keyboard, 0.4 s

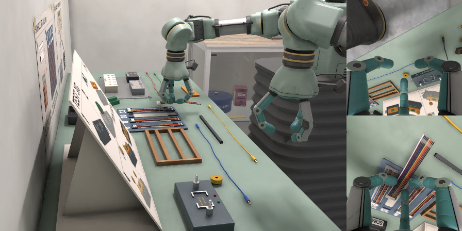R 16 402 1217, 0 100 3, 21 2 -98, 25, tips 0 -25 133, 15 11 131, -14 11 131. L 252 307 737, 0 100 0, 27 0 -96, 49, tips 0 32 133, 28 -16 133, -28 -17 134. Base. Camera 446, 1 35 94, 100 -3 0

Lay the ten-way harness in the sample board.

R> a57 f15 s25 i1 x15
